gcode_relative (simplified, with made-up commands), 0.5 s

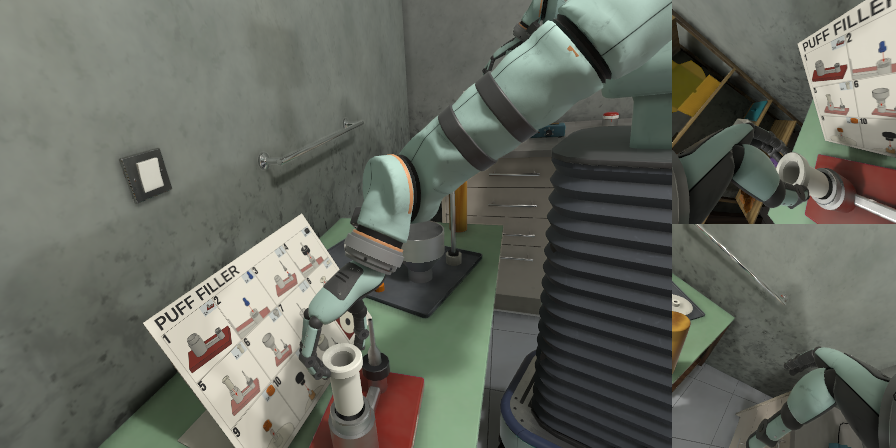R 377 -222 398, 0 0 -100, 100 0 0, 81, tips 13 -10 103, 18 89 104, 3 90 105. L 199 731 187, 1 0 -100, -22 -97 0, 41, tips 13 -12 105, 18 -66 105, 4 -66 105. Base. Camera -59 957 489, 66 -65 -38, -73 -67 -13

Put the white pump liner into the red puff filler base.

T2 G91 G1 X0.4 Y0.4 Z-10.0 A0.0 B-0.6 C0.0 S26.3
